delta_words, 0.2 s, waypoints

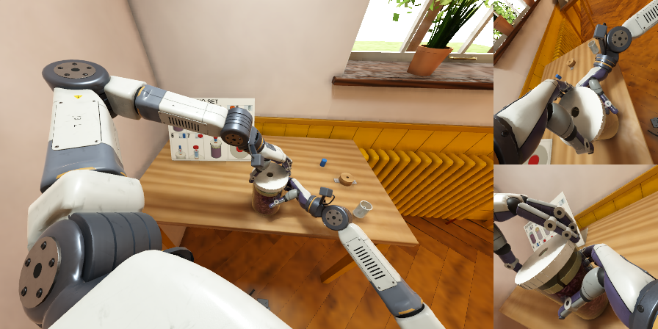R 90 486 369, -94 31 15, 15 -2 99, 96, tips 15 -21 117, 21 106 124, 4 105 125, -13 103 121, -28 102 104. L 80 408 365, 0 100 1, -96 0 -29, 96, tips 15 20 118, 21 -109 123, 4 -109 124, -13 -106 122, -28 -102 103. Base. Head 36 44. Camera 577, 0 70 72, 100 0 0

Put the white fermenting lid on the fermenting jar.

R away 1 tipnear 1 close 1t502509504i500492502m500500500r500497501l500500500 L left 2 down 1 near 1 tipnear 1 cw 34t498495502i500510502m500504500r501503500l500499500 B500500500 E499500
